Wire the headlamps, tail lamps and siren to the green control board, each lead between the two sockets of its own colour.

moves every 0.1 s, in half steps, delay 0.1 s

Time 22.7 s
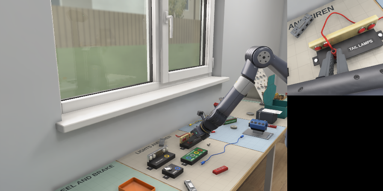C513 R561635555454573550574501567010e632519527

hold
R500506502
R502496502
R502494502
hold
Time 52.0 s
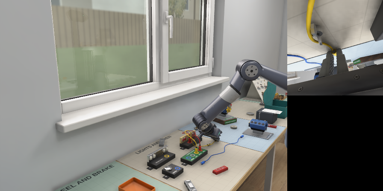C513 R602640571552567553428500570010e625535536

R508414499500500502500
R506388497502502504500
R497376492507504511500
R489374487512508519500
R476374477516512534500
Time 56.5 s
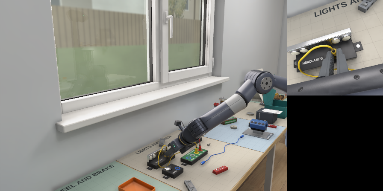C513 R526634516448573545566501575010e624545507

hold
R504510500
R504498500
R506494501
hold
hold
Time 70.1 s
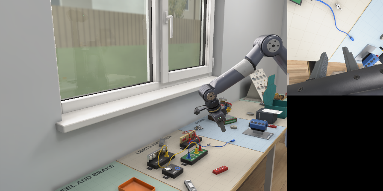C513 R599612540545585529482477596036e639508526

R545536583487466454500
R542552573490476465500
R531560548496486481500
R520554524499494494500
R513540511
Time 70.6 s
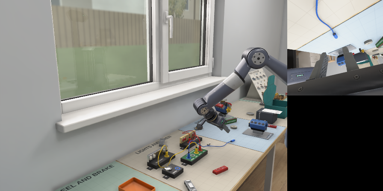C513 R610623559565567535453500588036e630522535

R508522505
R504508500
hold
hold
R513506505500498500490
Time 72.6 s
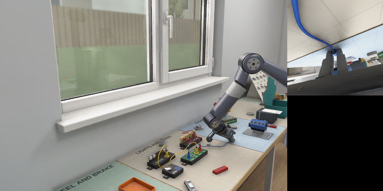C513 R623640567563567541445500584010e628528539

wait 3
R500478498
R494452495
R483420490500500502500
R474396483502500502500
R462386476505502507500
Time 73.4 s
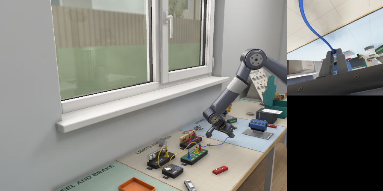C513 R621630566562567541445499584010e632521537

R451388473510504515500
R441392468518506524500
R434402463523510533500
R426410460528512541500
R416414457529516549500
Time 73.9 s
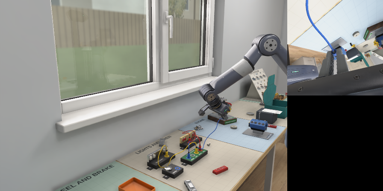C513 R606602558551572547451480585010e642505530

R410428456524516555500
R402436455522518559500
R398446455518518558500
R396456455512518560500
R392468454508518559500
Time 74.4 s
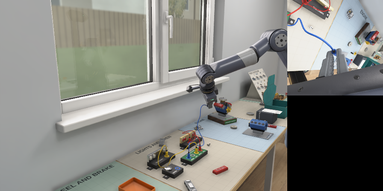C513 R577581544518580558490443581010e645503519

R387476452504520561500
R389488450498520560500
R387496448493520562500
R389510446490518559500
R396524440486518557500
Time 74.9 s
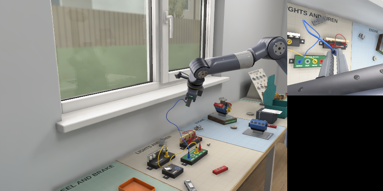C513 R549576531486581557534449579010e638511514

R409540432482518554500
R422558423481516550500
R447574418481512542500
R475586417482508532500
R503594416485506523500
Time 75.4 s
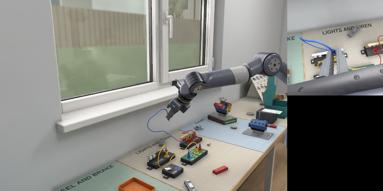C513 R526589511458576549563485577010e631527506

R523596418491502513500
R538592428497500508500
R543592438
R537588454
R525576475
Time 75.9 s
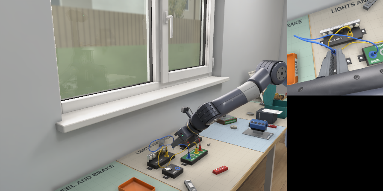C513 R532614490450574545566499576010e632534495

R515554490
R508536497
R504516500
hold
hold
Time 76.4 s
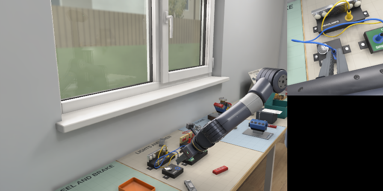C513 R536628486450574545566499575010e631541491

R502498500
hold
hold
hold
hold
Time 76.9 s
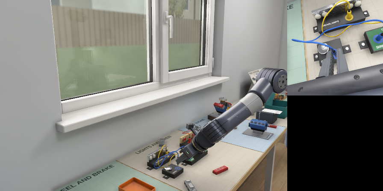C513 R536628486450574544566499576010e631541491

hold
R500504502498502500500
R500512502
R500514502500502502500
R502510502
R502508500
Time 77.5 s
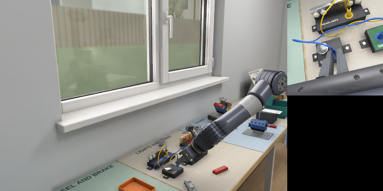C513 R535631486450574545567500575010e630543491

R502510500
R502512500
R502514500
R502520500
R502524502
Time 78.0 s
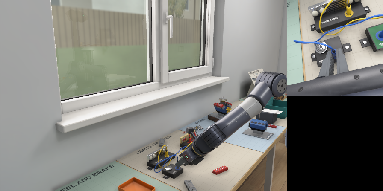C513 R535633486450574545567500574010e630545491

R502528502
R502530502
hold
hold
hold
R502510500
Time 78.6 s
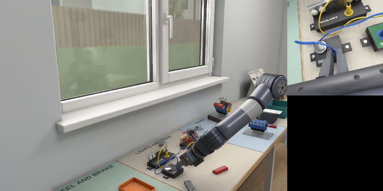C513 R535634486449573546567500574010e630547491

R502498500
R502494500
hold
R502494500498500500500
hold
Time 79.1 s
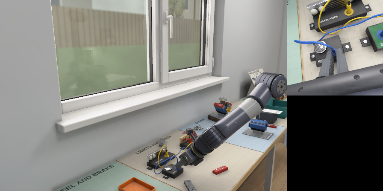C513 R535634486450574545567499575010e630546491

R502494500500500500510
hold
hold
hold
R504498498
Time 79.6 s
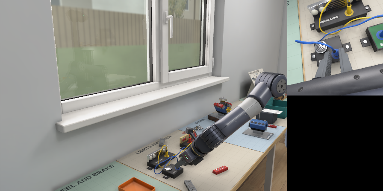C513 R535633486451575545567500575020e630545491

R511484495
R517466488500500500531
R529444475
R540426464
R549418459
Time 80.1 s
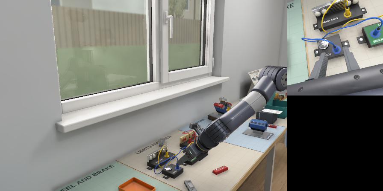C513 R540624482450575545567500575042e632539490

R551418457
R551420459
R551422457
R546434463
R537448470
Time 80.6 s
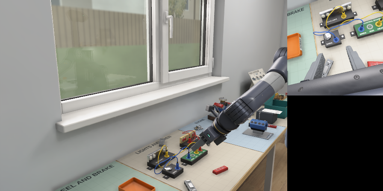C513 R553603470450574545567500575051e644520486

R524462480
R515474488
R509488495
hold
hold
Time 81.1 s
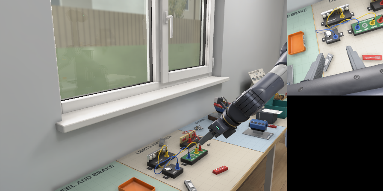C513 R558596466451575545567499575051e649514484

hold
hold
R500500502
hold
hold
